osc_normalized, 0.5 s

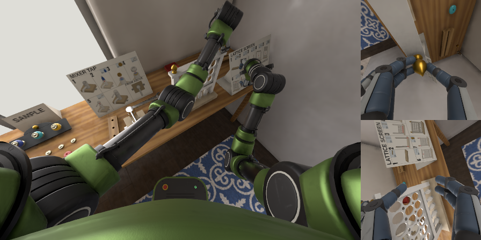R 639 -322 307, 63 -12 -76, -76 -26 -59, 57, tips 0 -38 145, 12 37 147, -12 36 146. L 772 -222 379, 34 -31 -89, 94 20 29, 19, tips 0 18 145, 12 -19 147, -12 -17 146. Base. Head 0 60. Camera 102 -2 770, 50 0 -87, 0 -100 0

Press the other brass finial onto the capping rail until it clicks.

[-0.002, 0.001, 0.001, 0.000, 0.000, 0.000, 0.09, 0.000, 0.000, 0.000, 0.000, 0.000, 0.000, 0.000, 0.000, 0.000, -0.004, 0.002, -0.058, 0.000, 0.000, 0.000, 0.93, 0.000, 0.000, 0.000, 0.000, 0.000, 0.000, 0.000, 0.000, 0.000, 0.000, 0.000, 0.000, 0.000, 0.000]
